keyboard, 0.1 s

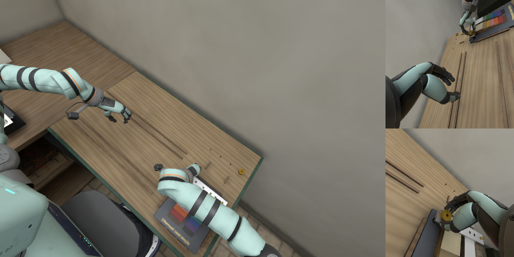R 67 674 192, -1 100 1, 78 0 63, 24, tips 11 21 104, 20 58 106, 5 57 106. L -212 578 367, 0 100 0, -99 0 -12, 25, tips 13 -21 104, 20 -58 105, 5 -58 105. Base. Camera 1599, 10 85 51, 99 -11 0

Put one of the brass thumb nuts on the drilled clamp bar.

R> a1 s1 q11 z6 index 0 2 0 middle 0 2 0
